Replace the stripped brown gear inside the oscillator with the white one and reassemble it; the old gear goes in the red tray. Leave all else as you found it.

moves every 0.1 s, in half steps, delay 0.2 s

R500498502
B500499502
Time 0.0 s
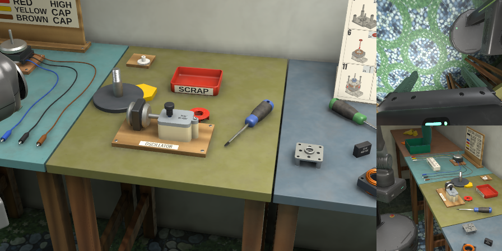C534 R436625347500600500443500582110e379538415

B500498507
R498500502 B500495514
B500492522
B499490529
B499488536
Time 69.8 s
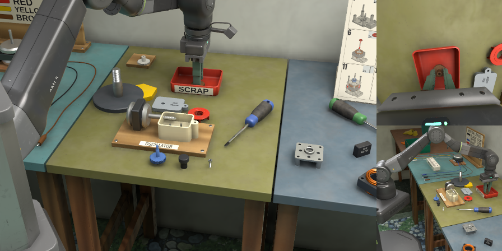C534 R505672557500600500478500402020e447580491

R464452522
R444454535
R429460544
R423470551
R420480554
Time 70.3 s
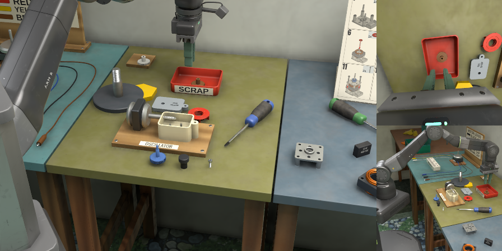C534 R495660564500600500478500402020e440577492

R418486554
R421494551
R427502549
R436510542500500500500
R449518532
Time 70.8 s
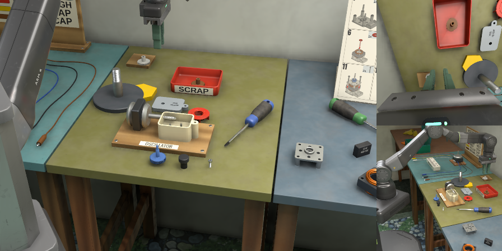C534 R474656579500600500478500402020e430580499

R464522520
R481524510
R492520503
R498516498
R498510496
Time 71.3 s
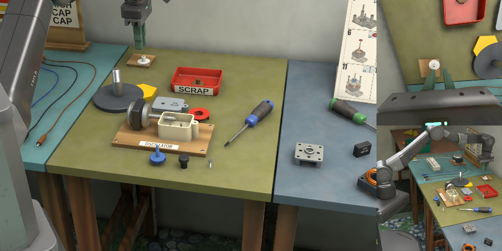C534 R464662586500600500478500402020e426585503

hold
R500498498
hold
hold
R502498504
R505498511
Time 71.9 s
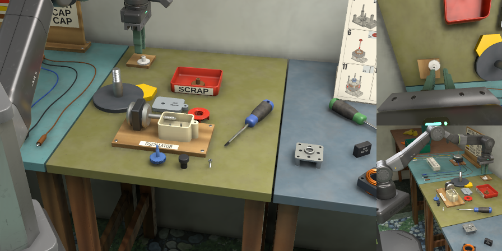C534 R464664586500600500478500402020e426585503

R508504515
R508512513
R505524507
R500530502
R498530498
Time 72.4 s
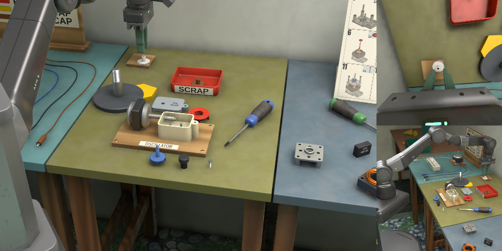C534 R466666589500600500478500402020e427591507

R498526496
R500514498
R500502498
hold
R500496496500500500489
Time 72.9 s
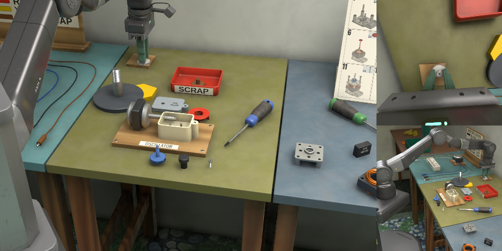C534 R466673590500600500478500402020e428592508

hold
hold
hold
hold
hold
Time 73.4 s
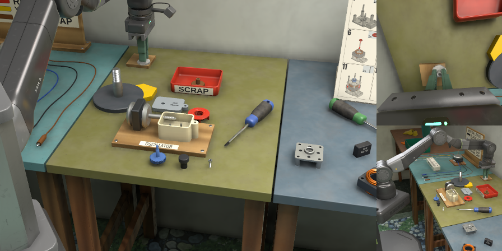C534 R466673589500600500478500402011e428592508

R500486498
R500472496
R504462483
R508460465
R517460438
R524460413
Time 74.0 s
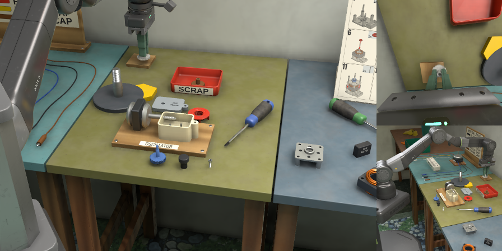C534 R467666586500600500478500402011e428587504

R531466398
R530472394
R532478392
R532480390
R532484390
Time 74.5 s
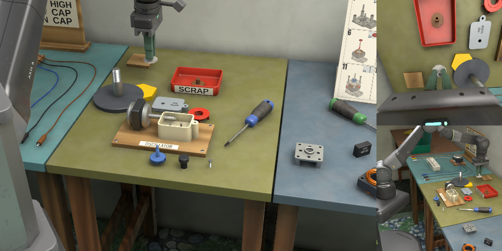C534 R474658560500600500478500402011e430566486

R532486390
R532488390
R532490392
R532494392
R530498390
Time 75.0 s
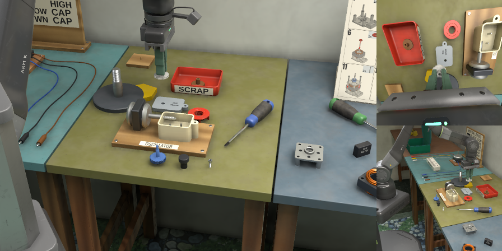C534 R483655530500600500478500402011e431553467

R530500392
R531504398
R526512408
R520518425
R514522448
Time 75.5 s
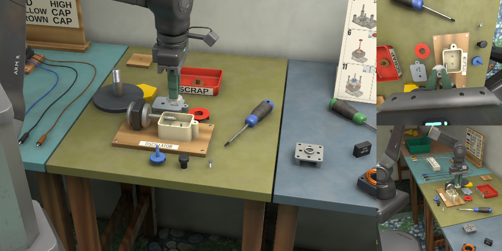C534 R491656502500600500478500402011e432546453

R508524469
R502524486
R500518496
R500510500
hold
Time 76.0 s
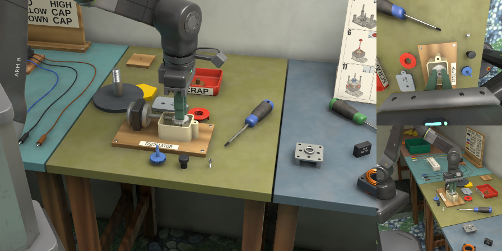C534 R493662495500600500478500402011e434547451

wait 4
R496500500
hold
hold
hold
R498500498
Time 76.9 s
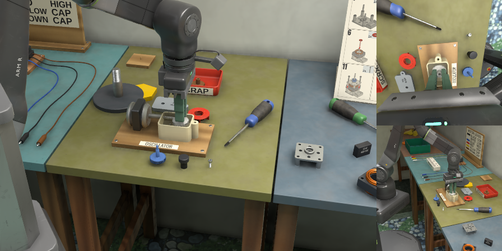C534 R493663495500600500478500402011e435547452

R498504498
R500508498
R500510500
R498510500
R498510500
R498508498
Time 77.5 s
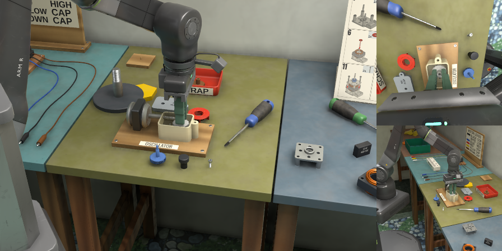C534 R493665495500600500478500402011e435547453

R498508498
R498508498
hold
hold
R498500500
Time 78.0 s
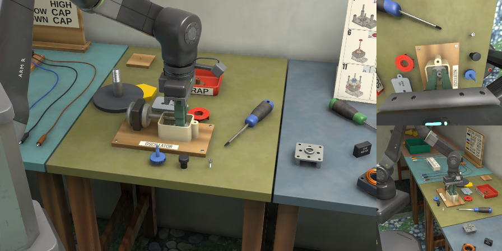C534 R493668495500600500478500402011e436548454

hold
hold
R498500498500502500509
hold
hold
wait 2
